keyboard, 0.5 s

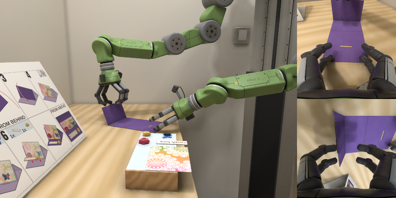R -151 197 932, 14 99 -7, 88 -16 -44, 44, tips 18 -28 131, 18 32 130, -18 32 130, -18 -32 130. L 42 245 855, -77 52 38, 44 0 90, 74, tips 18 45 147, 18 -45 147, -18 -45 146, -18 45 147. Base. Camera 274, 0 18 98, 100 1 0

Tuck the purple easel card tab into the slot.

R> d45 r2 s23 z3 thumb 0 -3 1 L> d1
